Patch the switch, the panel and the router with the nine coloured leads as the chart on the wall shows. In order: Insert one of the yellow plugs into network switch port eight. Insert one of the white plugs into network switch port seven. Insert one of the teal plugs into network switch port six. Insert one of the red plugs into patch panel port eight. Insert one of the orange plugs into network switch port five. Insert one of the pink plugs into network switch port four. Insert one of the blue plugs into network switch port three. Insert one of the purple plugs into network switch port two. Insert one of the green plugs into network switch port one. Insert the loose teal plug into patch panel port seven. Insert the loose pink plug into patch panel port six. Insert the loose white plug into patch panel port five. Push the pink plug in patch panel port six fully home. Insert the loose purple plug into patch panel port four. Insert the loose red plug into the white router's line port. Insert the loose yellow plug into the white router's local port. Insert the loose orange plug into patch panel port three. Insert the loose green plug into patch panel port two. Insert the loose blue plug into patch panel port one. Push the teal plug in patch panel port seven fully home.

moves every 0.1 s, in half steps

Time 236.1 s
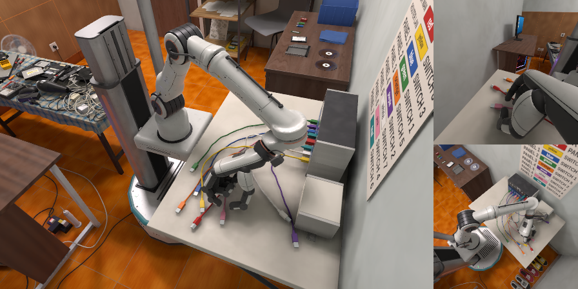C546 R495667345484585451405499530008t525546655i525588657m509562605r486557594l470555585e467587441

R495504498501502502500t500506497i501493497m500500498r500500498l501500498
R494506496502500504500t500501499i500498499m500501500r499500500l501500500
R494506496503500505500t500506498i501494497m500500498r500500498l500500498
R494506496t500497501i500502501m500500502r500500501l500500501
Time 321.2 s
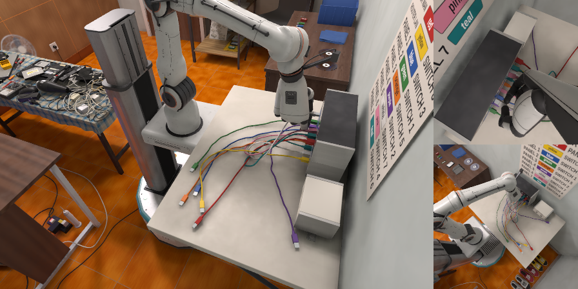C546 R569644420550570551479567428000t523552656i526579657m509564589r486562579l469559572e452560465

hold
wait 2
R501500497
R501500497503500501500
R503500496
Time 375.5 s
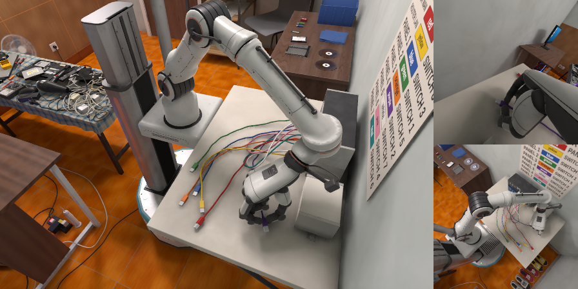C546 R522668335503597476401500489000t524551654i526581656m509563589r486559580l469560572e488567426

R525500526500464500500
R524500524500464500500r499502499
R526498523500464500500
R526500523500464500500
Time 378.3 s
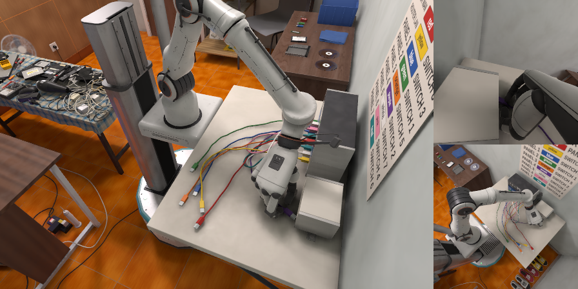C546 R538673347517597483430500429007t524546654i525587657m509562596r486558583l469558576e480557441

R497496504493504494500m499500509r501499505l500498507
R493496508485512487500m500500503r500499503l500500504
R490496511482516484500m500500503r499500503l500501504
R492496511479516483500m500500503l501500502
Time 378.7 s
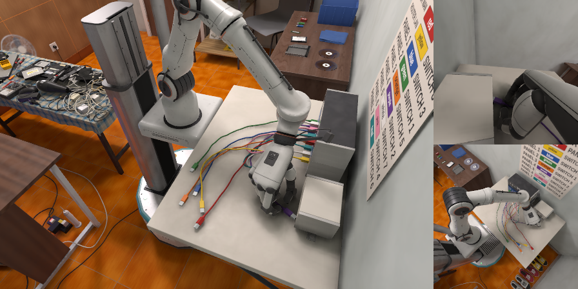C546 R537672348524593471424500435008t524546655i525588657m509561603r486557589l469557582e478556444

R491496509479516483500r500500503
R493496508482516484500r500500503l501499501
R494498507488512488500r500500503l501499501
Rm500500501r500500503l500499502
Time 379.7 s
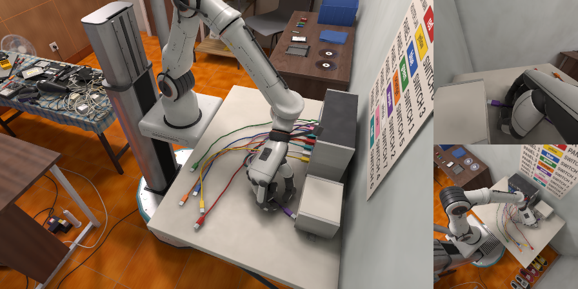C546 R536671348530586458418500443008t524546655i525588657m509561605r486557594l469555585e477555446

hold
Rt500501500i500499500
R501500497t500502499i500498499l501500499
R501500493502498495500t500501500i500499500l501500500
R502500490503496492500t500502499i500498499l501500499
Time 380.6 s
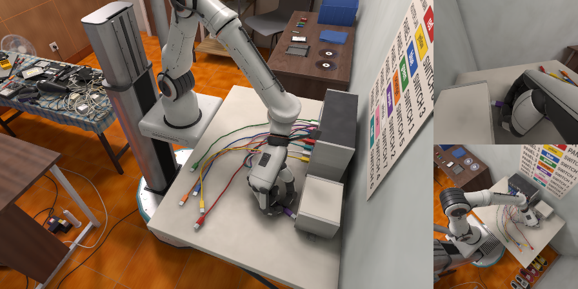C546 R538672345537585463420509441000t525552653i526583656m509561603r486557592l470555583e476554445

R502500490503498492500m500500503
R503502492502498495500t500496501m500501501
R503504492503498496500t500498500
hold
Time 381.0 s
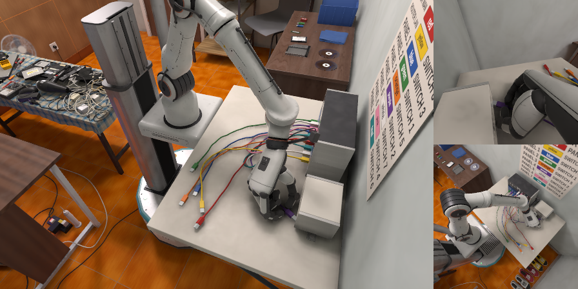C546 R539672343541584465421514440005t524547655i526585656m509562605r486557594l470555585e475554444

R500500500
Rt500501500
hold
R499494503498502501500t500498500i499503500
R497476508493506508500t500498500i499504500
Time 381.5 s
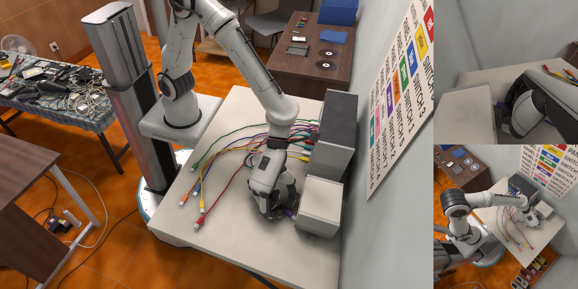C546 R539672344541584464421513440005t524548654i525586657m509562605r486557594l470555585e475554444

R497462512489512514500i499502500
R496470515490514516500
R496488511493510512500i500499500
R500496504
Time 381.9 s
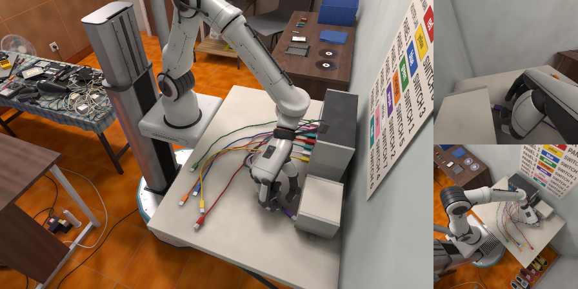C546 R537666346528585455415500447008t524546655i525588657m509562605r486557594l470555585e477555446

R498498501
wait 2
R498500501
R499504498502500495500t500503499i500497499m500500499r500500498l500500499
R500508496505500491500t500501500i500499500m499500500r499500500l501500500
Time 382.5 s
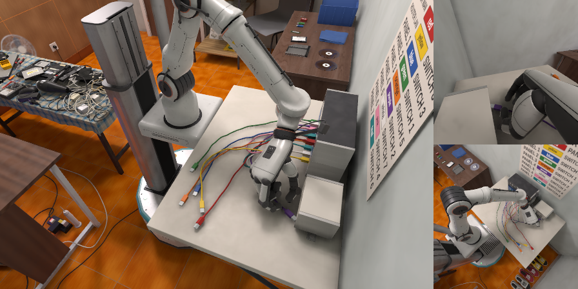C546 R538667346529585456415502447007t524546654i525587656m509562605r486557594l470555585e478555446

R502508495506500490500t500503499i500497499m500500499r500500499l500500499
R502506495506500490500t500500501i500499500m500500501r500500501l500500501
R502506495506500493500t500501499i500498499m500501500r500500499l500500499
R500508496504500494500t501504498i501495498m500500497r500501497l501501497
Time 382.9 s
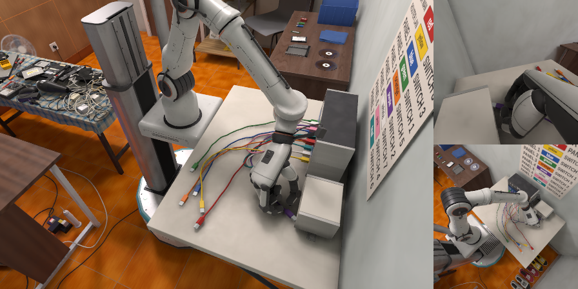C546 R539669344535584459416509447005t524548654i525586656m509562605r486557594l469555585e477555445

R501508497502500495500t500500501i500500501m500500501r499500500l501500500
R501508497503500496500t500499501i500501501r500500501
R500508496
R500508496501500497500l500500501
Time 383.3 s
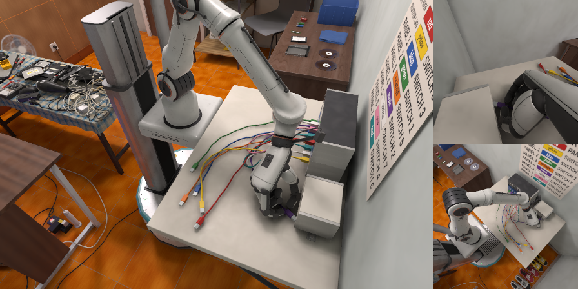C546 R539671343537584461416513448004t525548654i525585657m509562605r486557593l470555584e477555444

R503508496501500497500
R501506497
hold
hold
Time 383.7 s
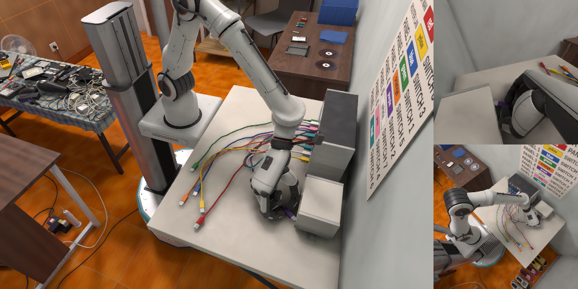C546 R539672343538584461416514447004t524548654i526585656m509562606r486557594l470555585e478556443

R503500496t501505501i500496501
hold
R503500496i500496500
Rt501501499i500498499
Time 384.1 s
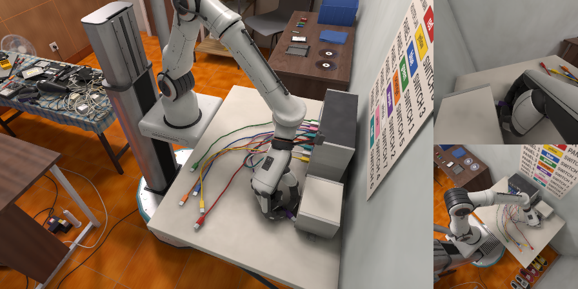C546 R540672342538584461416514447000t523552655i525583657m509562606r486557594l470555585e478556443

R498500501t501506496i501493496m500500496r500501497l500501497
R494500501t502511494i502489494m500499495r500500496l501500496
R490500502t502512493i502488493r500500496l501501496
R487498506t502512494i503487493m500500495r500500496l501501496
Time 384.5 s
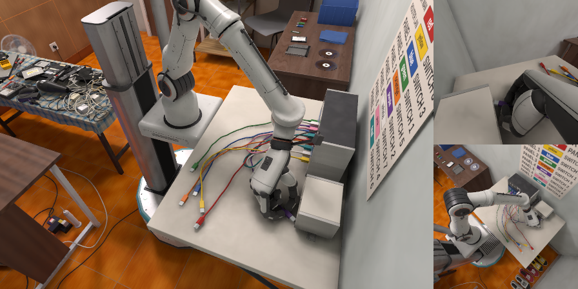C546 R539672343538584461416514447000t524552654i526582656m509561601r486557590l470556581e477556443

R487498506t502512495m500500495r500500496
R489496505r500501496l501501497
R493488503m500500496r500501496l500501497
R493480503m500500496r500501496l500501497
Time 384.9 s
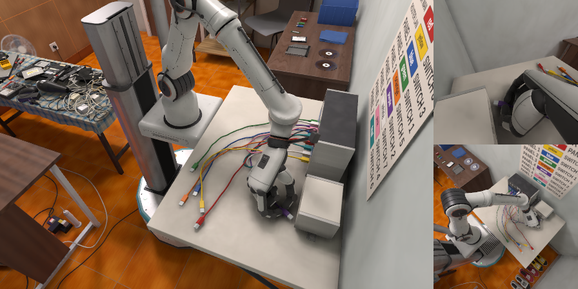C546 R537671344538584461416514448000t525553654i527582657m509561595r486558585l470558576e476555444

R491474504
R488472503m500501496r499501496l500501497
R489472505
R491474504
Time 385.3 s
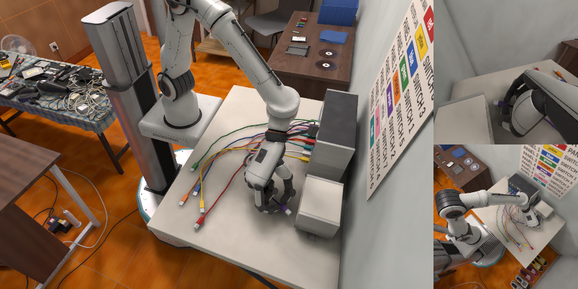C546 R535665344538584461416514448000t525553654i527582657m509562591r486559580l469559573e472553447

R495484503m500502498r500502499l500500499
R498494501
hold
hold
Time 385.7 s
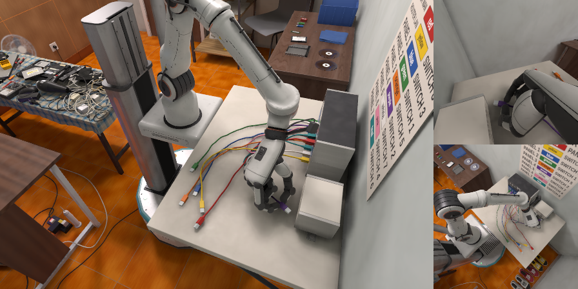C546 R534664345538584461416514448000t525553654i527582657m509564589r486560580l469559573e471552448

R491482518504496505500
R479466536511492508500
R473452550514490511500
R470446558516488515500
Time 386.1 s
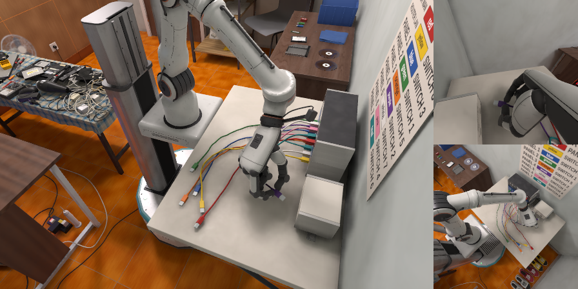C546 R530657353534589470418512444000t525553654i527582657m509564589r486560580l469559573e465550454

R470442567517486516500
R471442574519484517500
R475444578517484518500
R479444583515484517500
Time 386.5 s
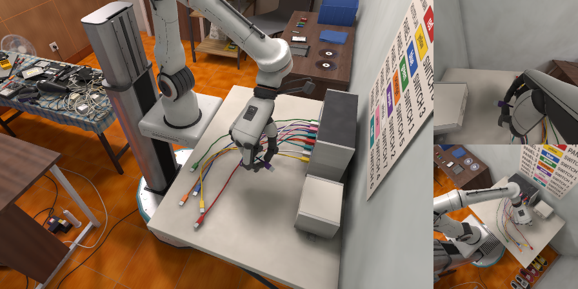C546 R523644370525595484424509436000t525553654i527582657m509564589r486560580l469559573e454548464

R487450586511484515500
R495456588510484513500
R507466594507484510500
R518474595503484505500
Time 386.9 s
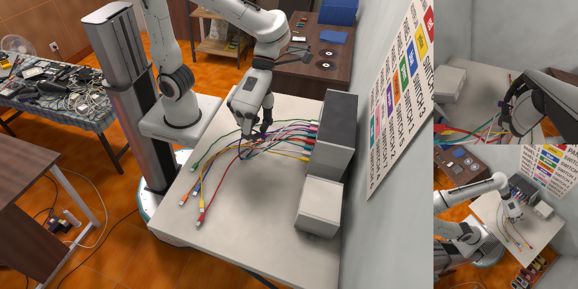C546 R523636388519598490431507428000t525553654i527582657m509564589r486560580l469559573e443548471

R532486596498486501500
R543496592494486496500
R553504588492486493500
R557510584490484489500
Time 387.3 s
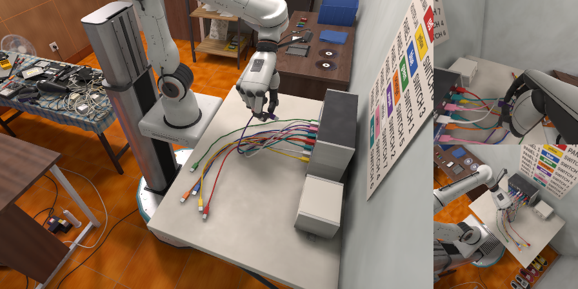C546 R533635410523596485440502420000t524553654i527582657m509564589r486560580l469559573e437549470

R567518568489486485500
R578526547487486482500
R585530522489488481500
R581528499491492482500
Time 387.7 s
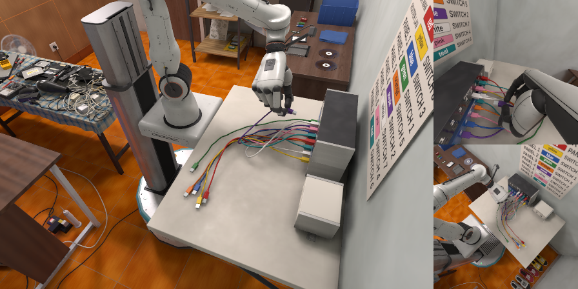C546 R551640418535591478447500415000t524553654i527582657m509564589r486560580l469559573e444548467

R573522486494496487500
R560514483498498492500
R545506483499498494500
R532502487
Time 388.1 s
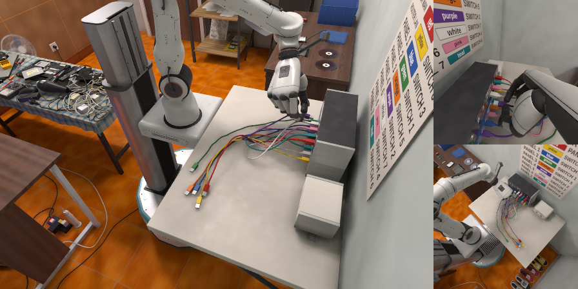C546 R563643415540589476448501415000t524553654i527582657m509564589r486560580l469559573e455548467

R516500492
hold
hold
hold
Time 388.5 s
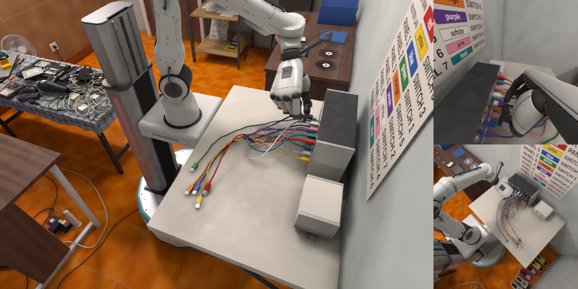C546 R564643414541588476448501414000t524553654i527582657m509564589r486560580l469559573e457548467

R504498498501504502500
R508498498502508504500
R508498498
R505498497
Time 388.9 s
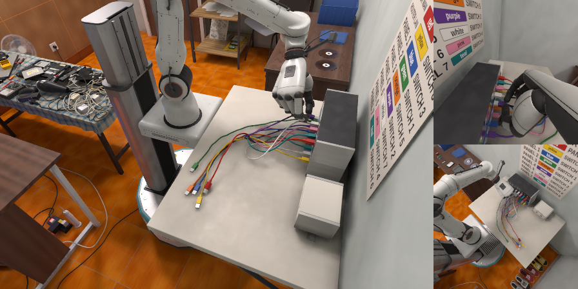C546 R566643414538589476445501416000t524553654i527582657m509564589r486560580l469559573e460548466

hold
hold
hold
hold
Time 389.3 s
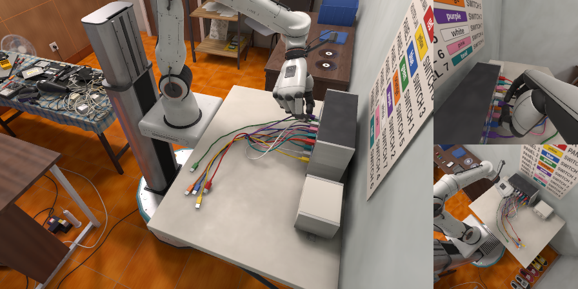C546 R566643414538589476445501416000t524553654i527582657m509564589r486560580l469559573e461548466

hold
R501500497
R503500496
R503500496
R504500498
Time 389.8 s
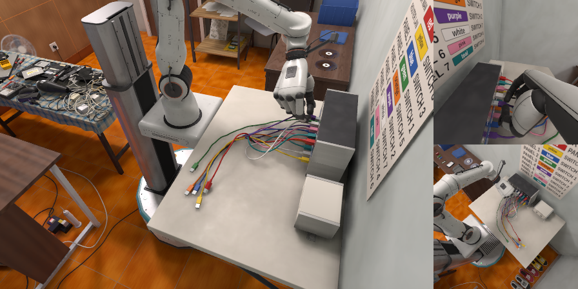C546 R566643413538589476445501416000t524553654i527582657m509564589r486560580l469559573e461548466

R504498498
R504498498
R503498496
R503498496
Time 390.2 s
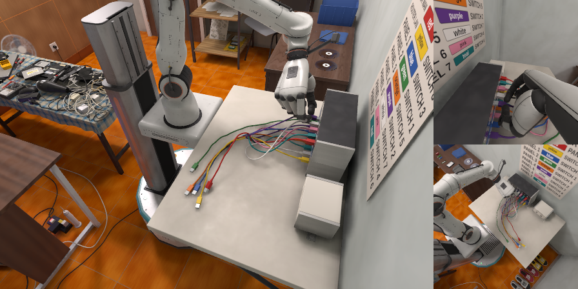C546 R567643413538589476445501416000t524553654i527582657m509564589r486560580l469559573e462549466

R505500497
R507500497
R507500497
hold
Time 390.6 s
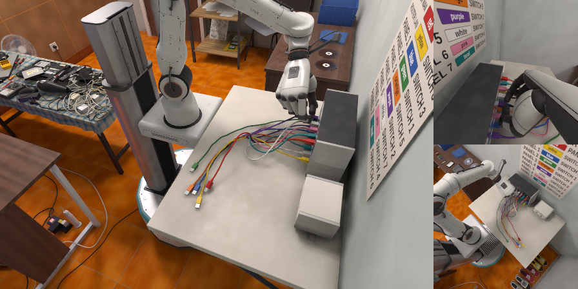C546 R568643413538589476445501416000t524553654i527582657m509564589r486560580l469559573e463549466

R504500498
hold
hold
R501500497500500500500t501506498i500493497
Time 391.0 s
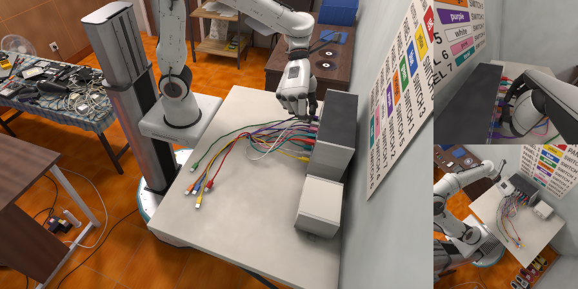C546 R568643413538589475445501417000t524553654i527582657m509564589r486560580l469559573e463549466

R497500499t501500500i500499500
R492502502t500499500i500501500
R484506503t500498500i500502500
R479506503t500498499i500502499
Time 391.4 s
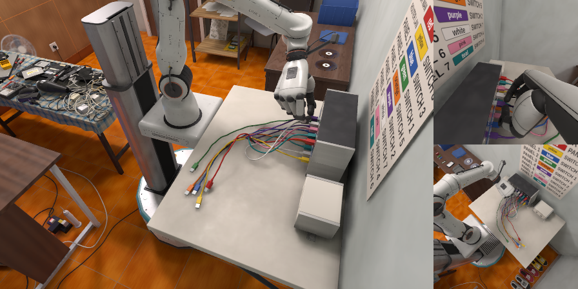C546 R567644413538589475445501416001t524552654i526583657m509564589r486560580l469559573e462549466

R481506502t500498500i500502500
R487504500i500502500
Rm500500501r500500501l500500501
R497500499t500499501i499502501m500499507r500498506l500500504
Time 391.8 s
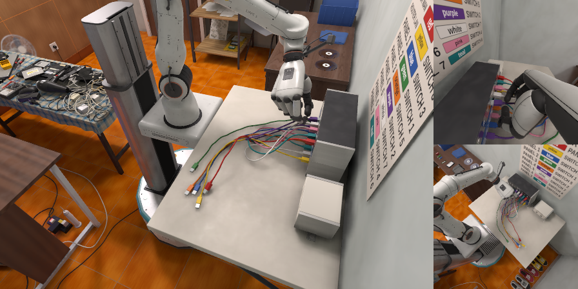C546 R565644413538589475445501416003t524550654i527584656m509564589r486560580l468559573e460548466

Ri498503501m500499508r500498505l500499505
Rt500499500m500500508r500496506l501497508
Rt501499500m499500508r500499507
Ri499502501m499500503l501499503
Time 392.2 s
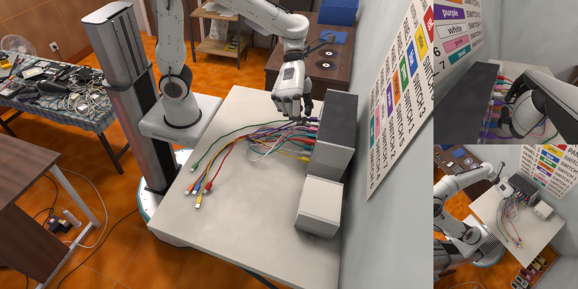C546 R565644413538589475445500416005t524548654i525586656m509563600r486557589l469556581e460548466

Rm500500503r500501505l501500502
Rt500503500i500498500m500499505r500500503l501499503
R497502499t500505500i500496500
R497506499i501495500
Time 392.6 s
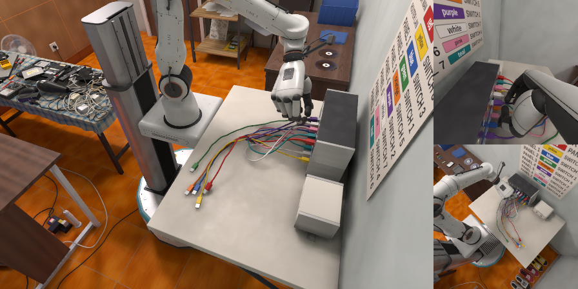C546 R564645413538589475445500416000t524552654i525583656m509561605r486557593l470555584e460548466

Rt500503500i501496500
R500502500t500503500i501495500
R504498498
R507496497t500503500i500495500
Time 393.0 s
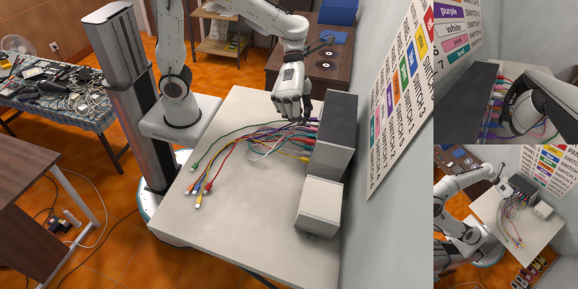C546 R564645413538589475445501417000t524555654i526580657m509562606r486557593l470555584e461548466

R511494495t500503500i499500500
R514494496t501503500
R515494495t501504500
R516496492i500499499
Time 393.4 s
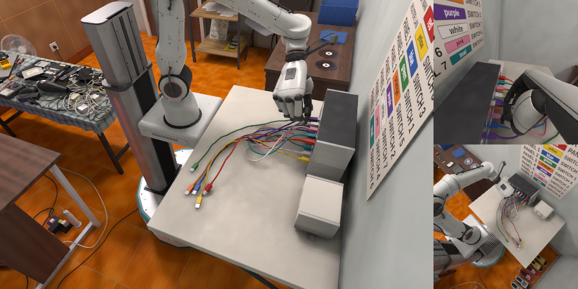C546 R566644413538589475444501417000t520559654i525582657m509562606r486557593l470555584e462549466

R518498491t503503501
R520498491t505498501
R520498491t506503499i501493497m500500498r500500499l500501499
Rt508509496i503487493m500499495r500500496l501501496
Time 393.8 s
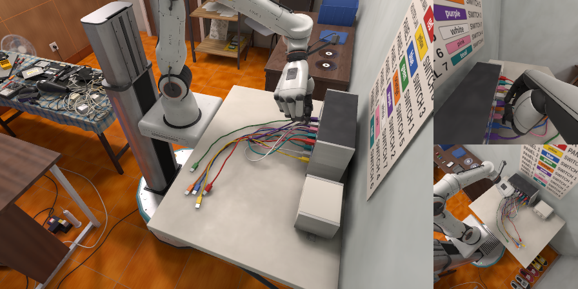C546 R567644412538589475444501417000t518560653i525582657m509562605r486557593l470556584e463549466

R518500491t509514493i504482490
Rm500500495r500500496l501501496
Rm500500495r500500496l501501496
Rr500500496
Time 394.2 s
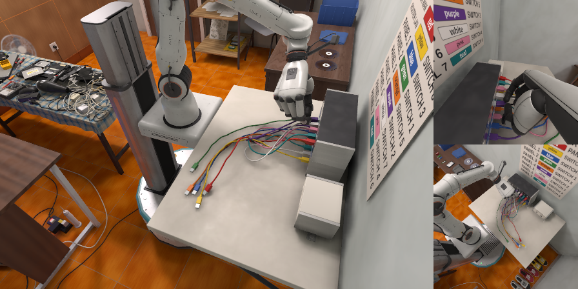C546 R566644412538589475444501417000t519560653i528583658m509561598r486557587l470557578e463549466

Rm500500496r499501496l500501497
R514500493t508512494i501483490
R505500497t507503498i500489494m500500502r500500502l501499502
R496500502t505493501i498498498m500500508r500500505l501497504
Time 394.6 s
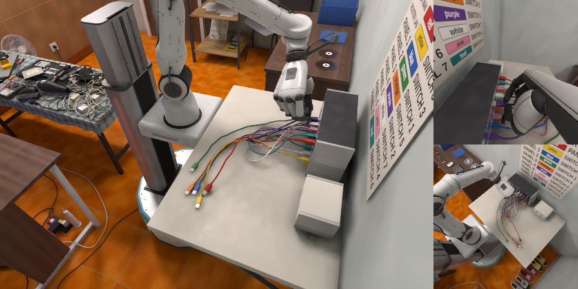C546 R566644412538589475444501417000t519559653i528582657m509561596r486558585l470557577e462549466

R490500502500496500500t504489502i497503499m500501509r500499505l501497505
R489500505499496498500t505489502i498505500m500501507l500498504
Rt503490502i498506501r500500503
Rt501496501i498504501r500500503l500500502
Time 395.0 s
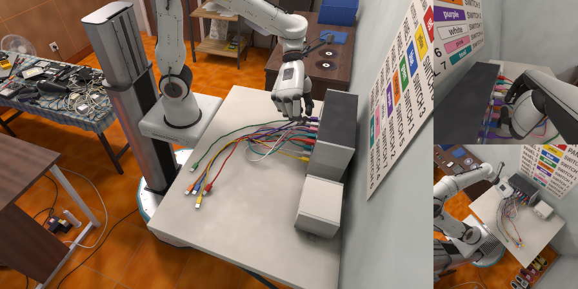C546 R565644413540588475446501416006t525546655i525585656m509562605r486557591l470554582e460548466

Rt499500500i498503501l500501502
Rr500500502
R497500499t499508500i500496501
R497504499t500506500
Ri500495500
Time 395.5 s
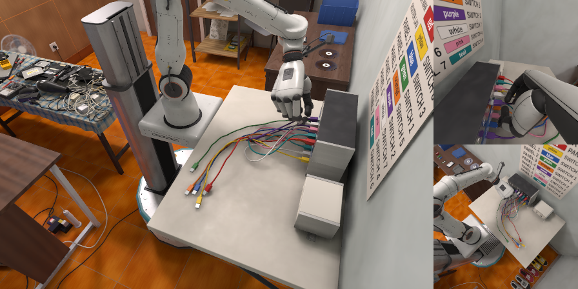C546 R565644413539589475446501416002t524550655i525584657m509562605r486557594l470555584e460548466

R499502498500500500500t501503500i501494500
R501500497t500503500i501494500
R503496496501502502500i501494500
R507494497t500504500i500499499
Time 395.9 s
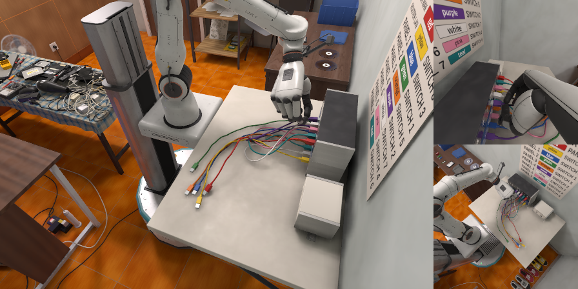C546 R564645413539589475446500416000t524555655i526579658m509562605r486557594l470555584e460548466

R511494495t500504500
R513494494t501504500
R514496493t502500500i500498499
R516498492t504504498i501493497m500500498r500501499l501501499
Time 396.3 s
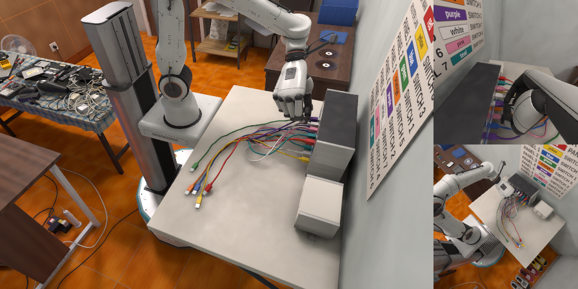C546 R566644413538589475445500417000t520559654i526581658m509562606r486557594l470555584e462549466

R518498491t505509495i502487493m500499495r500500496l501501497
R520498491t507515492i504482489l501501496
R522498490m500500495r500500496
Rm500500495r500500496l501501496
